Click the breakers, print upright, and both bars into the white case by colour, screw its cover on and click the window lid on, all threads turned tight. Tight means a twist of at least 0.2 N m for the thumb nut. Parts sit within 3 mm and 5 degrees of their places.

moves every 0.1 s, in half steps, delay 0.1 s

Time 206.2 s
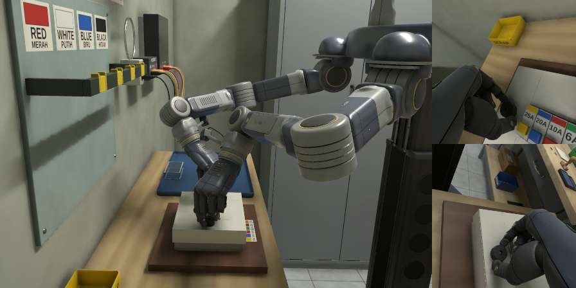C515 R499596484500600500582500442012t514528624i515566625m507543574r490540566l479539559e524541554 L499596441500600500565500576012t515472625i515434625m506457574r490459566l478461560e546537390

R501500502501594502500t501508498i501492498m500500497r500500497l500500497 L502500499501594502500t501488496i502509497m500500497r500500497l501500497e574452435
R503498501500604500500t501510497i501490497l501500497 L504498498500604500500
R503498501498600501500t501509498m500500497r500500497 L502498499500600500500t499488497i501508498m500500497r500500497l501500497e577444451
R503498501498588501500t502509498i501490498m500500497r500500497l501501498 L502498499501588502500t498490497m500500497r500500497
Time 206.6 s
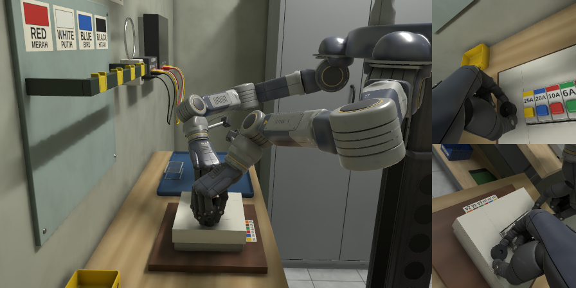C515 R499596484500600501532501405010t514530624i516564625m507543572r490540563l479539557e528544572 L499596441501600500597499524009t517471624i516436624m506457571r490459563l479461557e560528378

R500498500498574501500i501491498m500500497l500500498 L502498499503576501500i501509498m500500497l501499498
R502498499500568500500t504509498m500500497r500500497l500500498 L502500499502568499500m500500497r500500497l500500498e511424500
R503498501500564500500m500500497r500500497l500500498 L502498499500562500500t498491498m500500497l500500498
R503498501498554501500 L499498498501552502500
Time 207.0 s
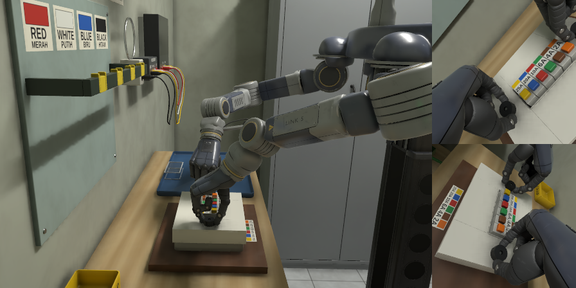C515 R499596484500600501473500404010t514529624i516564625m507543568r490540560l479539555e532542582 L499596441501600500593499464009t517470624i515436625m507457568r490459560l479461555e568514375

R503498501500546500500m500500497r500501498l500501498 L497498497501544502500i501511497m500500497r500499498l500499498e497488503
R503498501501542497500 L499498498500542500500
R502498499500542500500 L499498498500542500500
R502498499500546500500m500501498r499501499l500501499 L499498498500544500500i502509497m500499499r500499498l500499499
